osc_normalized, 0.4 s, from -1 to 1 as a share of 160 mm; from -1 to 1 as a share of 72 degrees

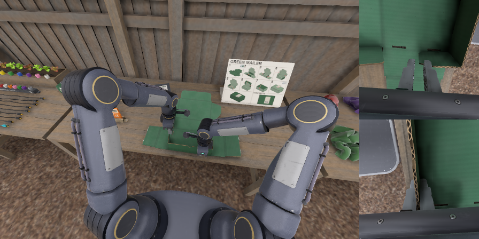R 392 -57 22, 0 0 -100, 100 -2 0, 3. L 470 121 88, -4 0 -100, -100 1 4, 14. Base. Head 8 50. Camera 50 11 700, 63 9 -77, 14 -99 0

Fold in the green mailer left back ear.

[-0.002, 0.000, 0.001, 0.000, 0.000, 0.000, 1.00, 0.335, 0.018, 0.132, 0.000, 0.003, -0.002, -0.31, 0.000, 0.000, 0.000, 0.000, 0.000]
